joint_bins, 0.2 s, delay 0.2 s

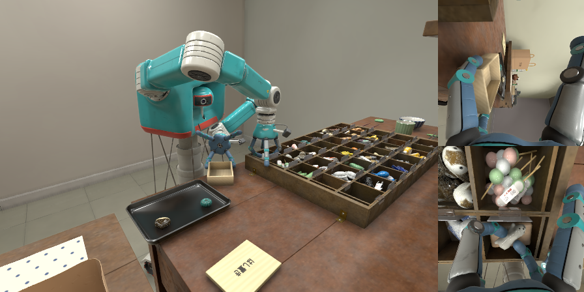R joints 100 50 -102 107 95 -68 -125, 438 -177 39, 2 -8 -100, -94 -33 1, 18, tips 0 -16 111, 96 0 109, 0 15 110, -95 0 109. L joints 86 -4 -107 96 -32 -63 -14, 305 -264 68, 44 -90 -4, 65 28 71, 126, tips 0 98 105, 66 0 124, 0 -66 124, -102 0 102. Torso joints 372. Camera 625 -924 373, -41 84 -35, 90 43 -3

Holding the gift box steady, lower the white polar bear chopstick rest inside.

128 128 128 128 128 128 128 32 128 131 128 128 128 128 128 125 129 128 128 128 128 128 128 128 128 128 128 255 128 128 128 128 128 128 128 128 128 128 128 128 128
